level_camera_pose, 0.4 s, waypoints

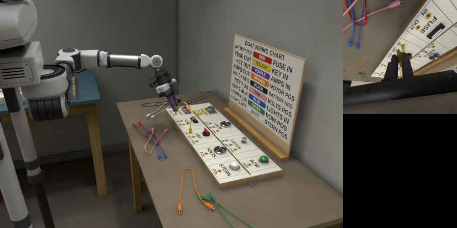R 13 555 1220, 37 91 -20, 46 1 89, 11. Base. Camera 700, 0 43 90, 100 1 0
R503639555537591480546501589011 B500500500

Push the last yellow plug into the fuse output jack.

R510643568565568466547500588000
